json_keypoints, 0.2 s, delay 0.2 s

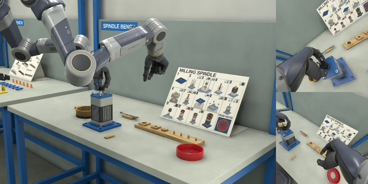R 465 -349 1151, -9 33 -94, 97 26 0, 9, tips 15 30 124, 15 65 126, 6 43 74, -10 40 66, -21 39 60. L 511 0 1056, 0 -1 -100, -100 -7 0, 36, tips 15 -21 124, 24 -72 125, 6 -72 125, -10 -41 66, -22 -39 59. Base. Camera -478 -1222 1382, 70 68 -22, 70 -71 1
{"right": {"points": [475.6, -389.2, 1263.7, 451.1, -352.8, 1151.0, 479.3, -345.2, 1151.1], "thumb": [15.1, 29.8, 124.4], "index": [15.2, 64.7, 125.9], "middle": [6.3, 43.3, 73.8], "ring": [-9.8, 40.3, 66.1], "little": [-21.5, 38.9, 59.7]}, "left": {"points": [510.5, 1.1, 1175.9, 482.8, -1.9, 1055.8, 538.9, 2.0, 1056.0], "thumb": [14.6, -21.0, 124.2], "index": [24.1, -72.0, 125.2], "middle": [5.8, -72.4, 125.4], "ring": [-10.2, -40.5, 65.6], "little": [-21.8, -39.1, 58.6]}, "base": [0.0, 0.0, 0.000]}

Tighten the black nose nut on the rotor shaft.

{"right": {"points": [476.0, -389.6, 1263.5, 451.3, -353.3, 1150.8, 479.7, -345.7, 1150.9], "thumb": [15.5, 29.8, 124.5], "index": [15.0, 64.6, 125.8], "middle": [6.2, 43.9, 73.4], "ring": [-9.9, 40.5, 65.7], "little": [-21.1, 39.4, 59.3]}, "left": {"points": [511.0, 1.8, 1174.8, 497.8, -16.1, 1054.8, 524.7, 19.6, 1054.8], "thumb": [14.6, -24.7, 124.3], "index": [24.1, -65.5, 125.2], "middle": [5.8, -64.1, 125.4], "ring": [-10.3, -40.0, 65.8], "little": [-21.4, -39.0, 59.8]}}
